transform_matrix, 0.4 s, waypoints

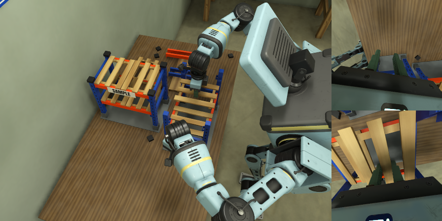R 482 -54 229, -1 0 -100, 0 -100 0, 25. L 476 301 233, 0 1 -100, 94 -35 0, 35. Base. Camera 353 724 1198, 20 -54 -82, -95 -30 -4
right matrix: 1.000 0.004 -0.010 0.482 0.004 -1.000 -0.004 -0.054 -0.011 0.004 -1.000 0.229; gripper: 0.025
left matrix: 0.347 0.938 0.001 0.476 0.938 -0.347 0.005 0.301 0.005 -0.001 -1.000 0.233; gripper: 0.035
base: 0.000 0.000 0.000

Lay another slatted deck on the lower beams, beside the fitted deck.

right matrix: 1.000 0.005 -0.011 0.482 0.005 -1.000 -0.003 -0.054 -0.011 0.003 -1.000 0.185; gripper: 0.000
left matrix: 0.347 0.938 0.000 0.476 0.938 -0.347 0.005 0.301 0.005 -0.002 -1.000 0.233
